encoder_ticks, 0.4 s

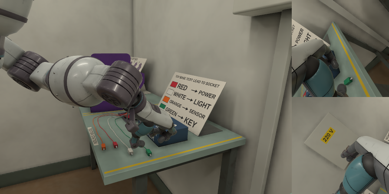R joints 41 -14 -10 129 -7 -77 83, 691 -4 613, 68 72 -9, 73 -69 0, 119, tips 21 -13 152, 30 130 154, 6 130 155. L joints 55 8 -63 77 0 -95 52, 736 -17 46, -6 41 -91, -99 -14 0, 28, tips 25 -25 133, 24 -92 135, 8 -54 93. Torso joints 560. Camera 569 -519 335, 28 93 -25, 96 -29 1
2517,1891,1929,3516,1965,1173,2997,119,21,-13,152,30,130,154,6,130,155,2669,2141,1327,2922,2046,965,2641,28,25,-25,133,24,-92,135,8,-54,93,560

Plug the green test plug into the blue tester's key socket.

2517,1891,1929,3516,1966,1173,2997,119,21,-13,152,30,130,154,6,130,155,2654,2162,1331,2928,2042,985,2642,19,24,-31,134,26,-85,135,9,-54,93,560
